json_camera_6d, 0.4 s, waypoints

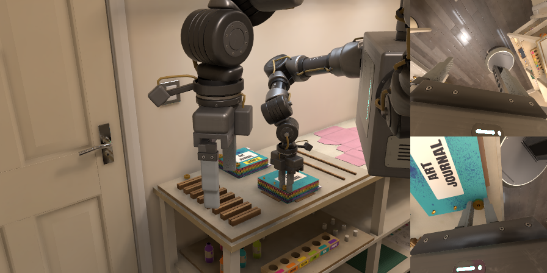R 280 173 1402, 4 93 35, 58 27 -77, 24. L 24 64 604, 4 93 35, 25 -35 90, 110. Base. Camera 1521, -4 -93 -35
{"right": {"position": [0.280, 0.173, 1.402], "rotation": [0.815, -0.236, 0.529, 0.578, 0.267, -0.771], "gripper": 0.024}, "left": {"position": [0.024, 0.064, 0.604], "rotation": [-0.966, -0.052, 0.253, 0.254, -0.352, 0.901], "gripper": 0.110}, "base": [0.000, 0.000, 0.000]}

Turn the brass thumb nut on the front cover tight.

{"right": {"position": [0.280, 0.173, 1.402], "rotation": [0.821, -0.233, 0.522, 0.570, 0.268, -0.776], "gripper": 0.036}, "left": {"position": [0.024, 0.064, 0.604], "rotation": [-0.966, -0.052, 0.253, 0.255, -0.352, 0.901], "gripper": 0.110}, "base": [0.000, 0.000, 0.000]}
